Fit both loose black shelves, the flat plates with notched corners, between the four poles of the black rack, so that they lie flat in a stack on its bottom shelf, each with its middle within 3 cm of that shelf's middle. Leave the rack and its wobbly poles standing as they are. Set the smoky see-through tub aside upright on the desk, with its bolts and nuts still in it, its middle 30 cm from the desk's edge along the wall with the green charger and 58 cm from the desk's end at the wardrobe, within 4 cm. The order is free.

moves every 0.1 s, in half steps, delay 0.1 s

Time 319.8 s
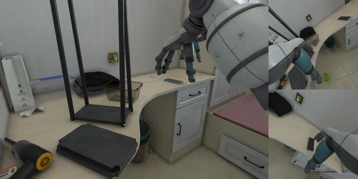C520 R599546523501600500444501583119t521486652i530630654m506630655e725517524 L542540397500600499556499417119t521513652i530370654m506370654e592555295

hold
R500506500 L500504500
R500518500e501504504 L500516500e497520505
R499534502e502514508 L499532502e496538509
R499548502e501528510 L497546503e495554512
R496552501e501536510 L497552503e497562513
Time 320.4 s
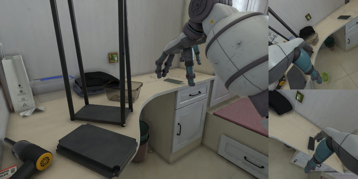C520 R599551524501600500444501583119t521486652i530630654m506630655e725519525 L542545398500600499556499417119t521513652i530370654m506370654e592559295

R500560500e499542513 L500560500498500499500e499568513
R500550500e499540511 L500552500e499560511
R500542502498500499500e499538511 L500542500e498548507
R500538502e497536511 L500540500500500500500e498548507
R500540500500500500500e497538511 L500542500e496552507
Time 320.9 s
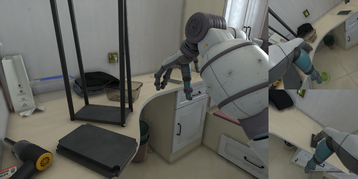C520 R599565524501600499444502583119t521486652i530630654m506630655e725529528 L542558398501600498556498417119t521513652i530370654m506370654e591574298

R500544500e497542513 L500544500e496556509
R500542500e497542513 L500542500e494552510
R500542500e497542513 L500542500e494554510
R500542498e495542514 L502540500e495554512
R500536500e497538511 L500538500e495552512
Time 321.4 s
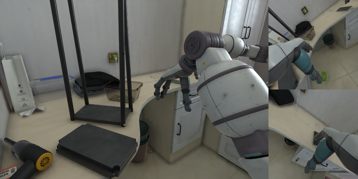C520 R599576524501600499444501583119t521486652i530630654m506630655e724539531 L542570398501600499556499417119t521513652i530370654m506370654e590589301

R500528500e497530511 L500532500e494546510
R501520498e497526511 L501522498500500500500e492538508
R501506498e500512506 L503508497e493522506
R501498498500500500500
hold
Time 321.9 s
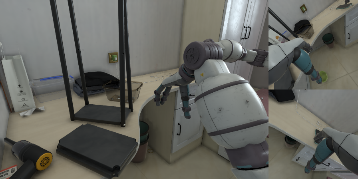C520 R599581524501600499444501583119t521486652i530630654m506630655e724547534 L542575397501600499556499417119t521513652i530370654m506370654e588600303

L500502500500500500500
L498504500
hold
Lt500504499i500495498m500498499
Lt498513494i500490495m500490495
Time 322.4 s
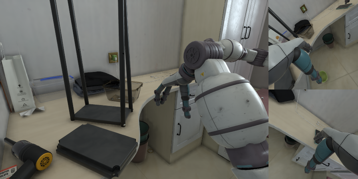C520 R599581523501600499444501583119t521486652i530630654m506630655e724546534 L542575397501600499556499417119t521514652i530370654m506370654e588599303

Lt498521488i500477485m500480487
Lt502524483i500475482m500478484
Lt502517486i500480481m500480483
Lt502510490m500489490
Lt498504495m500494494
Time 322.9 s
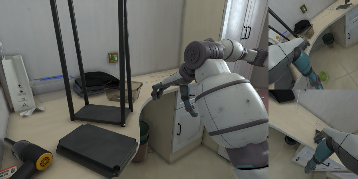C520 R599581523501600499444501583119t521486652i530630654m506630655e724546534 L542575397500600499556499417119t522542634i530343634m506343635e588599303

Lt499502497
L498502499t499499500i500501502m500502502
L484502488500504502500t500495504i500505505m500505505
L466502472500510502500m500505505
L445504454500516502500t500495504i500505505m500504504
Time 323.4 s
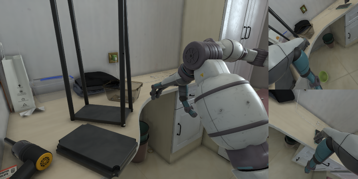C520 R599581523501600499444501583119t521486652i530630654m506630655e724546534 L540575396500600499554500416119t521541633i530343634m506343635e589600303

L429506442500522502500t501499501i500501500m500501500
L419508434501524504500t500496502i500503501m500502500
L412508432499526504500t500499502i500501501m500501501
L410506432499528504500t500498501i500502502m500501501
L409506435499530504500t500496502i500504502m500502501
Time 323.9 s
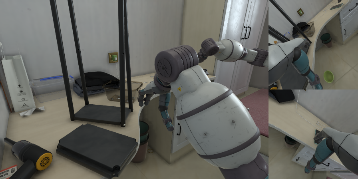C520 R599581523501600499444501583119t521486652i530630654m506630655e724546534 L520577380498600500535501406119t521537637i530347637m506347638e589601304

L407508437500532506500t500501500i500499500m500500501
L406508442498534509500i500498499m500499500
L409510453498536509500m500499500
L417510466498538507500
L427510482500538506500
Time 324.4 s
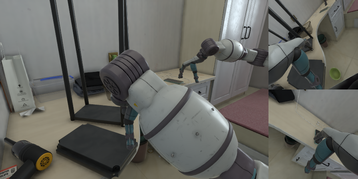C520 R599581523501600499444501583119t521486652i530630654m506630655e724546534 L496580366494600503503503400119t521537637i530347637m506346638e584586304

L438508491500536506500
L452508498500530506500
L465504501500522506500
L472506503500518506500
L474506503499516504500
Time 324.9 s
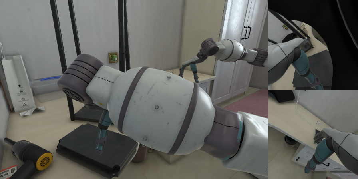C520 R599581523501600499444501583119t521486652i530630654m506630655e724546534 L483581364491599505476503403119t521538637i530347637m506346638e580554307

L474506505499516502500
L474504505499516502500
L474506505499516504500
L474506505501516504500
L476504504500516502500
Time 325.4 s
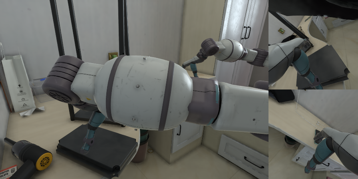C520 R599581523501600499444501583119t521486652i530630654m506630655e724546534 L476583364489599507461502408119t521538637i530347637m506346638e576539321

L479504507499514502500
L487504505499508502500
L494504501
hold
R500500500
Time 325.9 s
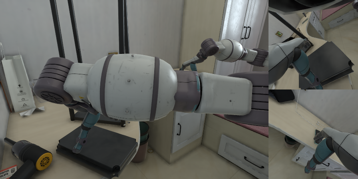C520 R599581523501600499444501583119t521486652i530630654m506630655e724546534 L472584365489599508454502411119t521538637i530347637m506346638e571538335

Lt500499501i500501501m500501501
L498512500t500495504i500505504m500505504
L498524500t500494504i500505504m500505504
L496536499i500505504m500505504e497522495
L494538500i500504503m500504503e497528497
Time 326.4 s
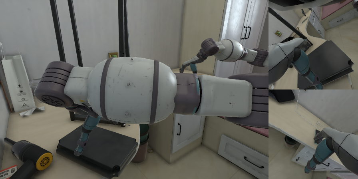C520 R599581523501600499444501583119t521486652i530630654m506630655e724546534 L472587365489599508454501411119t521533640i530351641m506351642e571539335

L496534499i500503503
L498526499
L500514498
L500506500t500499500
R500500500 Lt501501499i500501500
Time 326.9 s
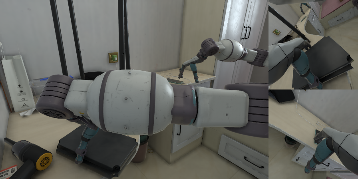C520 R599581523501600499444501583119t521486652i530630654m506630655e724547534 L471593365489599508454501411119t521531642i530355644m506354644e570544334

Lt501498501i500503501m500502501
Li500501500m500501501
Lt501495504i500504503m500504504
Lm500504503
Lt500496503i500504503m500505504
Lt500496502i500504503m500505503
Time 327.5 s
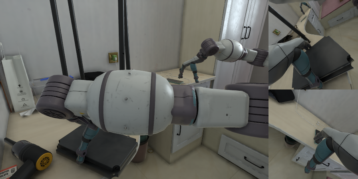C520 R599581523501600499444501583119t521486652i530630654m506630655e724547534 L471593365488599508454501411119t522527645i530359647m506359648e570544334

Lt500496502i500499500
Li500502501m500502500
Lt500489503i500509503m500505500
Lt500479506i500516505m500508501
Lt500478506m500508502
Li500515505m500509503
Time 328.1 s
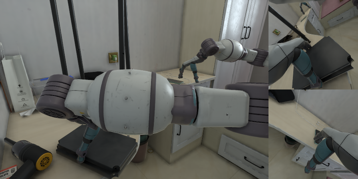C520 R599581523501600499444501583119t521486652i530630654m506630655e724547534 L471593365488599507454501411119t521524646i530363648m506363650e570543334

Li500514505
Lm500508502
L498502500t501483505i500512504
L499486502t501485504i500511504m500507501
L499464502503500503500t500487504
L494450508509496510500t499488503i500510503m500506501
L488450511517494518500t498490503i500510503
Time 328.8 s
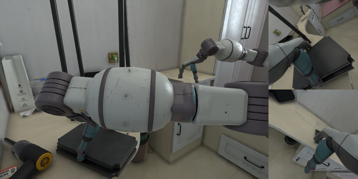C520 R599581523501600499444501583119t521486652i530630654m506630655e724547534 L471590365488599508454502411119t523522647i530361648m506362651e570542334

L482456517523492525500
L478462520525492526500
L477464522526492528500
L479462524526492528500
L479462522528490530500
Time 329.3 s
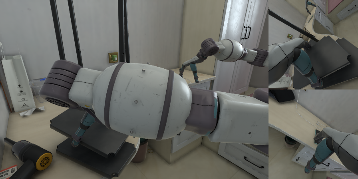C520 R599581523501600499444501583119t521486652i530630654m506630655e724547534 L465579371467591524459509409119t522523647i530361648m506362650e576545318

L479464522528490530500
L479468522526492530500
L477466524526492528500
L481468521525492526500
L484472519522492523500
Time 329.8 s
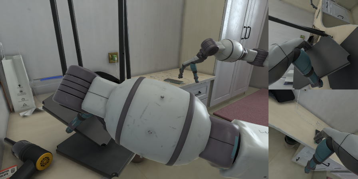C520 R599581523501600499444501583119t521486652i530630654m506630655e724547534 L458570378444573539463520409119t522523647i530361648m506362650e580558307

L487480514517494518500
L490484509512496513500
L495492505506498509500
hold
hold
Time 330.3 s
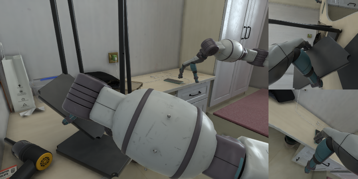C520 R599581523501600499444501583119t521486652i530630654m506630655e724547534 L455565382433559545464527411119t522523647i530361648m506362650e581565304

L505498521505504503500
L510498545509506504500
L513498567510506506500
L517498580507504504500
L520498586505502503500
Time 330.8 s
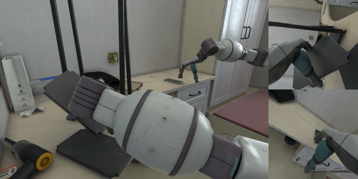C520 R599581523501600499444501583119t521486652i530630654m506630655e724547534 L456564390432554550460530413119t522523647i530361648m506362650e581565304

L522498587
L522498585500504500500
L521498583498506500500
L523502573494514501500
L523506558492522500500
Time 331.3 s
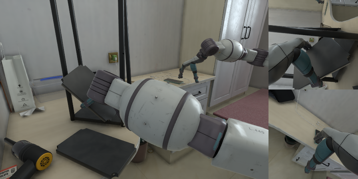C520 R599581523501600499444501583119t521486652i530630654m506630655e724546534 L462564412433553552458531415119t522523647i530361648m506362650e579558308

L518508545489518497500
L512510538486508495500t498489503i499511504
L503510528488494493500
L497510519489482490500
L494508510492480492500
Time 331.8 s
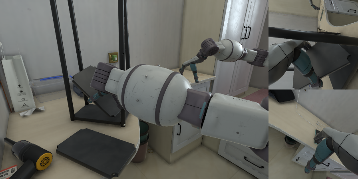C520 R599581523501600499444501583119t521486652i530630654m506630655e724547534 L466567424440560552451524416119t522523647i530361648m506362650e576546316

L497504505495486495500
L499500502
L500498500500498500500
hold
Lt497490502
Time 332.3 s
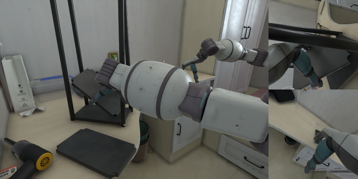C520 R599581523501600499444501583119t521486652i530630654m506630655e724547534 L464569426437565543461522410119t522523647i530361648m506362650e577545316

L500500502
L500506502495498495500
L500512500491496488500
L500516500488496485500
L500520498485494483500
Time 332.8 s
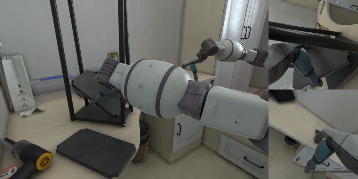C520 R599581523501600499444501583119t521486652i530630654m506630655e724547534 L465570426439568540463521409119t522522647i530361648m506362650e576543317

L498518500485494483500
L500518500487494483500e490480532
L500520500487496483500e490490532
L498522500487496483500e489490536
L499520502487496483500e488488540
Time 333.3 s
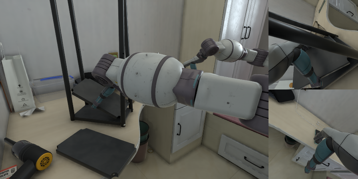C520 R599581523501600499444501583119t521486652i530630654m506630655e724547534 L465576425449581529470515406119t521522647i530361648m506361650e575537325

L499520502489498482500e488492542
L499520502489498482500e487494545
L497522503491498482500e485500547
L495524503491500482500e485504553
L495526503491500482500e482512556
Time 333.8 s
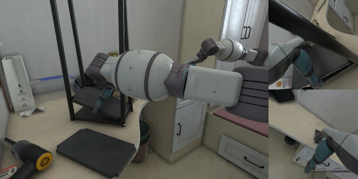C520 R599581523501600499444501583119t521486652i530630654m506630655e724547534 L465582424462591519475510404119t522522647i530361648m506362650e571535336

L497524505491500482500e482514558
L497522503491500482500e484522560
L497520503494500483500
L499524502494500485500
L499522502495502489500
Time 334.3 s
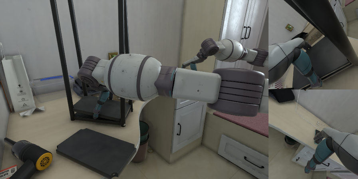C520 R599581523501600499444501583119t521486652i530630654m506630655e724547534 L464589425478597513477507403119t521522647i530361648m506361650e568540351

L500518502
L500512500
L500508500500500500500
Li501513505m501508502
L500506502
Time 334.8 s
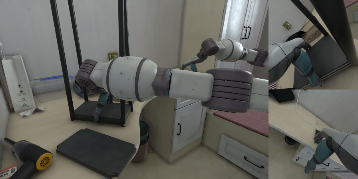C520 R600581523501600499444501583119t521486652i530630654m506630655e724547534 L464592425483598510477506403119t521522646i529361648m506362650e567541357

hold
L500506500
Lt499493502i500508503m500505501
Lt500498501i500503501m500502500e497514495
L500504500t500501500i500500499m500500499
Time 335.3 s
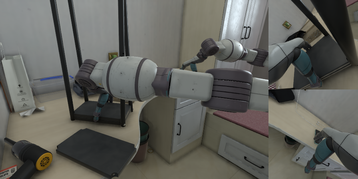C520 R599581523501600499444501583119t521486652i530630654m506630655e724547534 L464592425483598509477505403119t521522646i530360648m506362651e567541357

Lt500501499i500500499m500499499
L500496500i500499500
L500480494t499500499i500499499m500499499
L502464485t500503498i500497498m500497498
L502462458t500507496i500494495m500492493
